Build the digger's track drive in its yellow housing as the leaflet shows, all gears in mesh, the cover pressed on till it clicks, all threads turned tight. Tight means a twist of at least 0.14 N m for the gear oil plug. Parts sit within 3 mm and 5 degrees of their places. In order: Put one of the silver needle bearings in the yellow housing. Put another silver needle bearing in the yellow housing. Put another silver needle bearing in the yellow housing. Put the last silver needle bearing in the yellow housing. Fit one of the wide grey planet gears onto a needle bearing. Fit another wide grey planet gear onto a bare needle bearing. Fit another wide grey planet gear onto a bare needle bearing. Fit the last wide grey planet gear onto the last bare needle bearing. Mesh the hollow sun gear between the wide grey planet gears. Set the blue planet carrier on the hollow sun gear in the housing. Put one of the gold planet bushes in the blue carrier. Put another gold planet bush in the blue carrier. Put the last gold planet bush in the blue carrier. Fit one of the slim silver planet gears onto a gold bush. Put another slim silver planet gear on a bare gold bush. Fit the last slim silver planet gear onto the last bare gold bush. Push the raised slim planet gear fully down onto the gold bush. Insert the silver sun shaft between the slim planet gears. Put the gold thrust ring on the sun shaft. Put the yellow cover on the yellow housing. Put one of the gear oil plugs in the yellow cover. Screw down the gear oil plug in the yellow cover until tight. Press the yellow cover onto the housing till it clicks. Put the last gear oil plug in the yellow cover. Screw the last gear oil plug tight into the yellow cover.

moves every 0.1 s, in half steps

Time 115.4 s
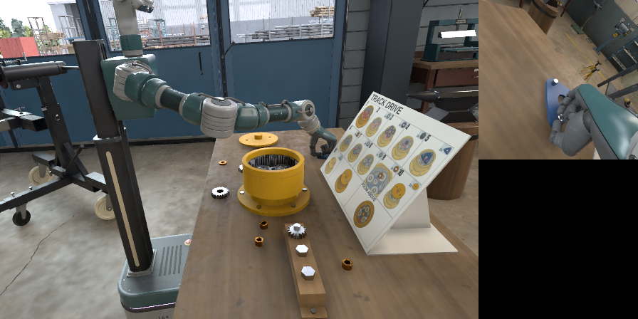C524 R571617500500600500594500533002t517533606i519557607m506544574r490540566l479539559e480556444

Rt503521487i504482487m500500497r500500497l500500497
Rt504527481i506476481m500500497r500500497
R496498502499498498500t504526482m500500497r500500497l501500497
R496484500502498490500t504527481i506475480m500500497r500500497l501501498
R493468499505500482500m500500497r500500497l501501498
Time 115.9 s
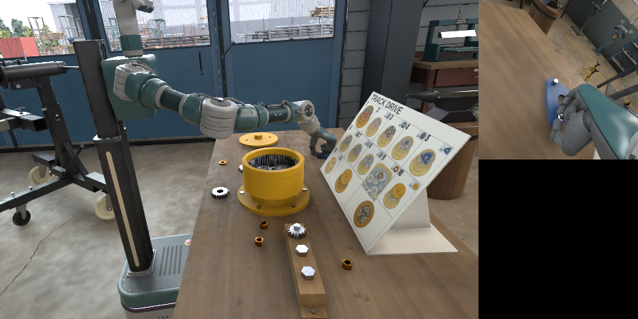C524 R571616500502600501594497534000t518535606i519557608m506544570r490540562l479539556e480556443

R493452499508502474500m500500497r500500497l500500498
R494446501509502472500i507473477m500500497r500500497l500500498
R487446499505512482500
R474452496501524493500t505525482i507473476m500500497r500501498l500501498
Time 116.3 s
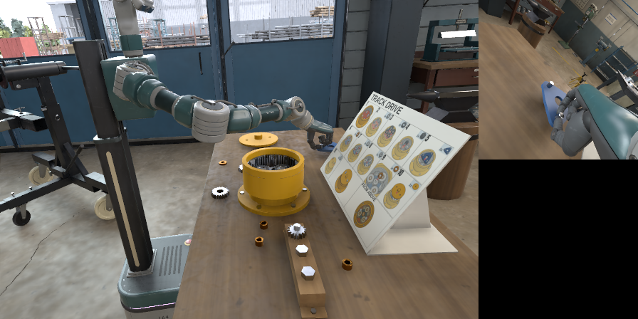C524 R570607499518598506594481530000t517537606i518558609m506544566r490540559l479540553e475556435

R464460494501532497500
R458470490499536498500e488494483
R458478488499538498500m500501498r499501499l500501499e494498492
R458480488499540498500e496500495
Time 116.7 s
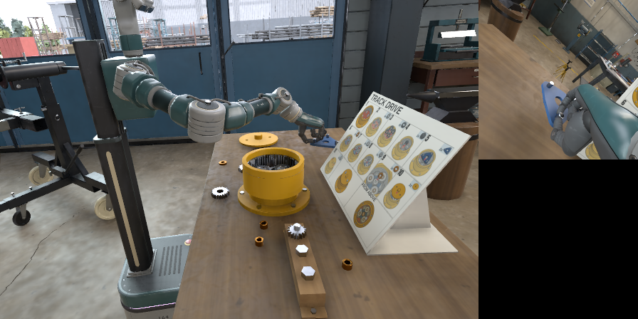C524 R562601497519598501598480506000t517537606i518558609m506544564r490541558l479541552e473555432

R456484489500538500500
R456486489500538500500i507473475r500501499
R456490489499538498500
R457492491497538499500
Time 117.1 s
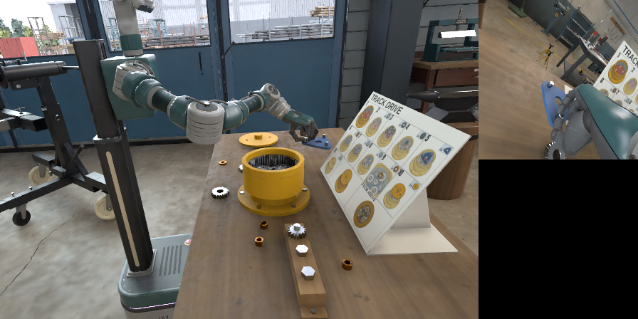C524 R554598494519598497596480479000t517537606i518558609m506545563r490542557l478542551e472556432

R457494491497538499500
R456496489498538501500
R455500487498538501500t505524483r500501499
R454506490498538501500
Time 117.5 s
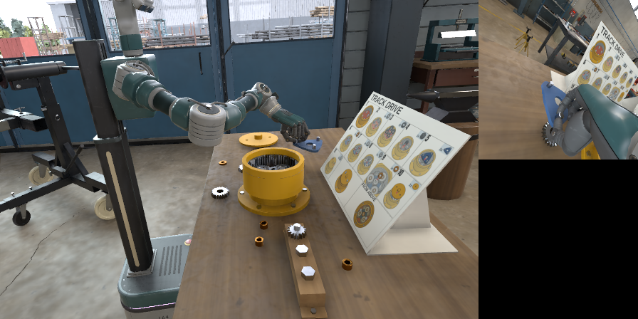C524 R545598491518598492586481454000t517537606i518558609m506545563r490542556l478542551e473558434

R457516491497538499500e507514516
R459524492497538499500e508516518
R472534495498530501500
R486536497498520501500
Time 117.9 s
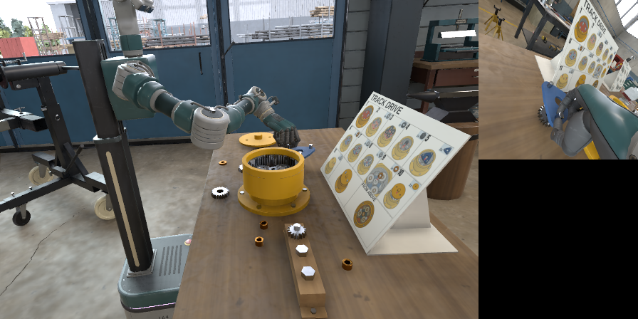C524 R537603489515598488572481433000t517537606i518558609m506545563r490543556l478542551e474562437

R495524498
R496506502
R496496502497500499500
hold
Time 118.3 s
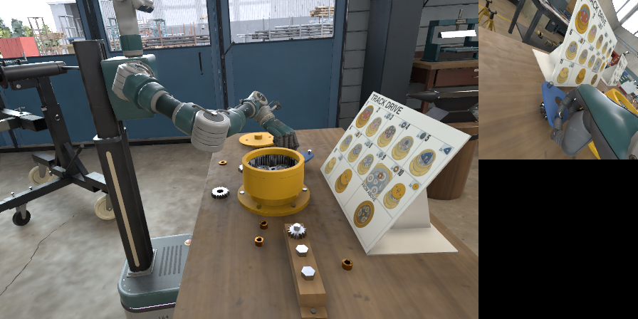C524 R537607488514598486569480431000t517537606i518558609m506545563r490543556l478542551e474564438

R497498503t504524484i507473474
R495508502
R493518503
R493520503
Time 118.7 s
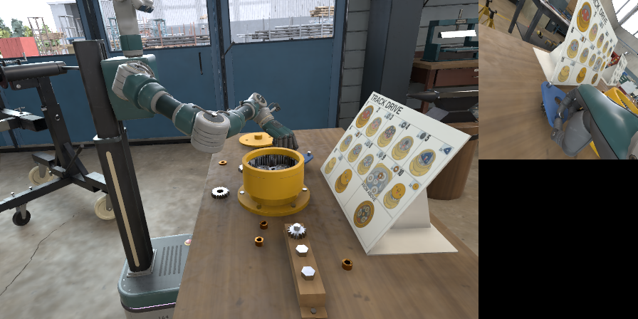C524 R536609489514598486569480431000t517537606i518558609m506545563r490543556l478542551e474565439

R496518502t504519489i506477481
R498510501t501507497i502491495
Rt500499500i500501500
Ri500502500
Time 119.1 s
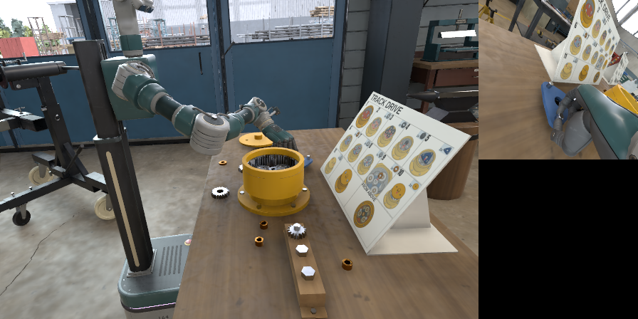C524 R536612489514598486569480431001t517535606i519558610m506545563r490543556l478542551e473566439

R497496503500500500500t500498500i499503500
Rt500498499i499502499
R496500502t500494500i499506499m500500502r500499501l500499501
Rt500491501i499509499m500499506r500497503l501498503
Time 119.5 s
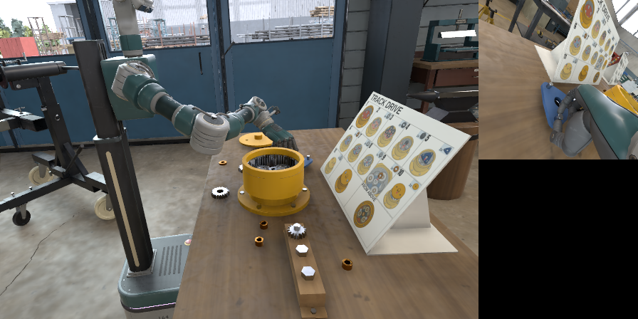C524 R536612489514598486569480431006t516533606i518562609m506545563r490543556l478541551e473566439

Rt500493501i499507499m500498507r500498506l500498505
Ri500503499m500499507r500499504
R498496501t501499500m500500505r500500503
R498476501501500502500m500500504r500500502l501500502
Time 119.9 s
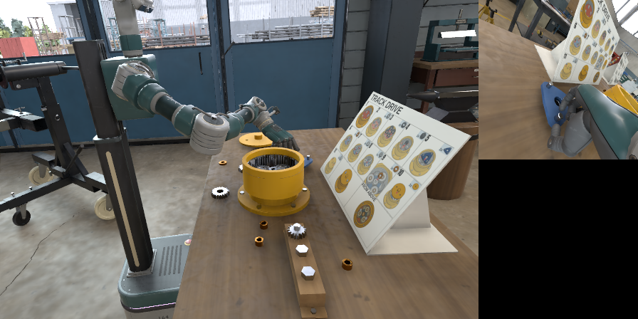C524 R536612489514598486569480431015t517526607i517568608m506543572r490540561l478539556e473566439

R500454500504500505500r500500502l501500502
R505440496514496511500r500500502e504464483
R510440489520494520500r500500502l500500502e499464477
R522448480524492524500r500500502e497466477
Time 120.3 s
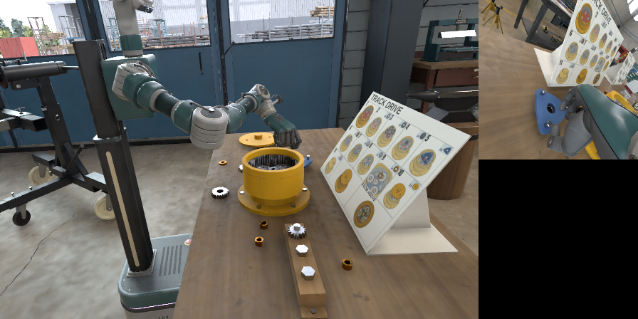C524 R537601488506600494572491431015t517526607i517568608m506543574r490540564l479539558e474560436

R529468472525492526500r500500502l500500502
R531494471523492523500
R526514475519494518500
R514516487511496510500
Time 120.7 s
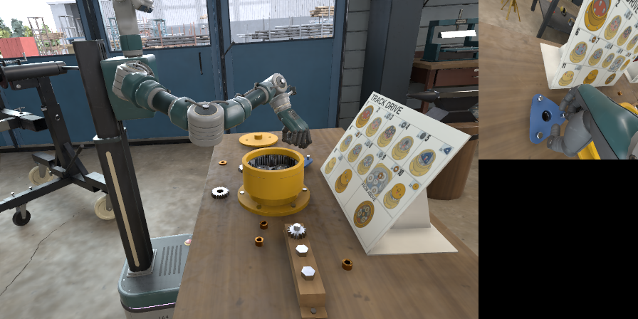C524 R543599482489599510575514435015t517526607i517568608m506543574r490540566l479539560e472557433

hold
hold
hold
R498500501
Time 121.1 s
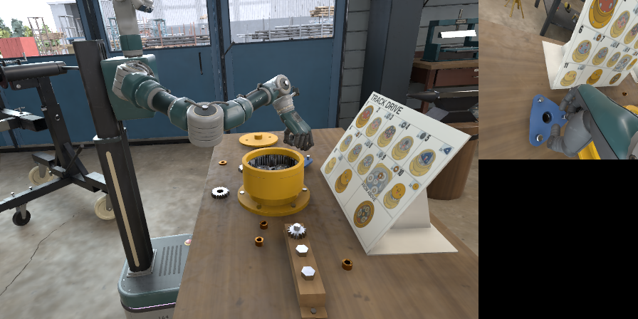C524 R543600482488599511575517436015t517526607i517568608m506543574r490540566l479539560e472557433

hold
R498502501
hold
hold
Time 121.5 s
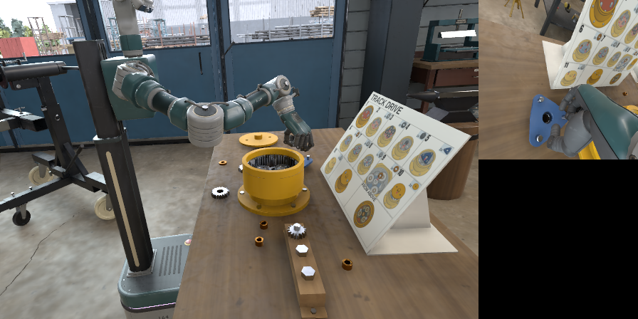C524 R544601482488599511575517436015t517526607i517568608m506543574r490540566l479539560e472557433

hold
Rt500499501i500501502m500500501
Rt501494509i500508511m499501512
Rt500481517i501523517m499512533
Rt499470515i503532513m499542547
Rt500469508i506527505m501555539
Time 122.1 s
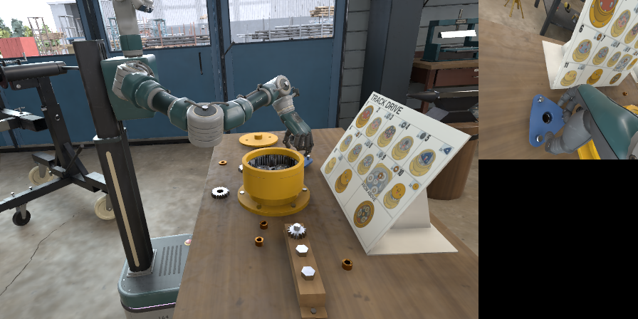C524 R544601482488599511575517436050t518508623i518591625m505554607r490540566l479539560e472557433

Rt499481501i503514500m501550518
Rt498490499i504505500m501528503
Ri502501500m501512499
hold
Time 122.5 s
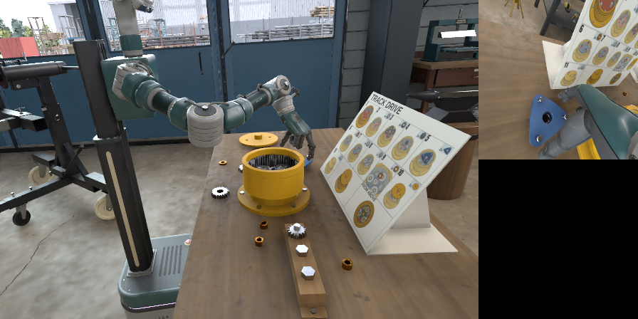C524 R544601482488599511575517436096t516488623i523605624m506605626r490540566l479539560e472557433

R498500501
R499510503498504501500
R498524505498506501500
R498534505500504500500
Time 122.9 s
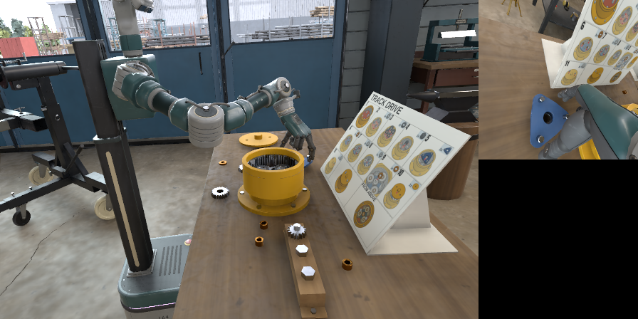C524 R544603482487599511574517434096t515488623i524606624m507606625r490540566l479539560e472559433

R497534503
R498528501
R498524501
R498514501
